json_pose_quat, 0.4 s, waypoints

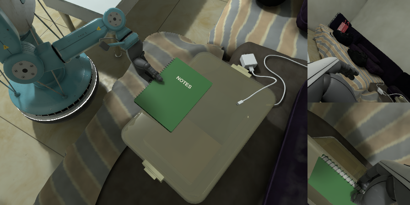R 500 -420 169, 52 -86 0, -1 0 -100, 7, tips 15 45 123, 19 66 124, 4 67 124. L 295 104 229, 42 -90 -14, -91 -42 2, 96, tips 15 12 123, 21 -106 124, 4 -106 125. Camera 417 -763 714, 7 44 -89, 96 -27 -6
{"right": {"position": [0.500, -0.420, 0.169], "rotation": [0.188, -0.192, 0.682, -0.680], "gripper": 0.007, "thumb": [0.015, 0.045, 0.123], "index": [0.019, 0.066, 0.124], "middle": [0.004, 0.067, 0.124]}, "left": {"position": [0.295, 0.104, 0.229], "rotation": [0.360, 0.639, -0.399, 0.551], "gripper": 0.096, "thumb": [0.015, 0.012, 0.123], "index": [0.021, -0.106, 0.124], "middle": [0.004, -0.106, 0.125]}}

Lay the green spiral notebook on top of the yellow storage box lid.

{"right": {"position": [0.501, -0.422, 0.159], "rotation": [0.189, -0.193, 0.681, -0.681], "gripper": 0.000, "thumb": [0.019, 0.078, 0.102], "index": [0.020, 0.042, 0.115], "middle": [0.004, 0.054, 0.119]}}
